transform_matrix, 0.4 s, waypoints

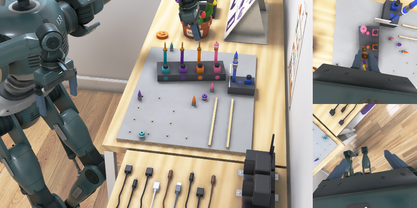R 368 -195 1089, 0 0 -100, 0 -100 0, 110. L 361 544 972, 26 12 -96, 41 -91 0, 18. Base. Camera 1330 -985 1967, -49 64 -59, 80 60 -1
right matrix: 1.000 0.000 0.000 0.368 0.000 -1.000 -0.001 -0.195 0.000 0.001 -1.000 1.089; gripper: 0.110
left matrix: 0.873 0.410 0.264 0.361 0.393 -0.912 0.117 0.544 0.289 0.001 -0.957 0.972; gripper: 0.018
base: 0.000 0.000 0.000

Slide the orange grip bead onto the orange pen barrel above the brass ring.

left matrix: 0.873 0.410 0.264 0.371 0.393 -0.912 0.117 0.549 0.289 0.001 -0.957 0.971; gripper: 0.000
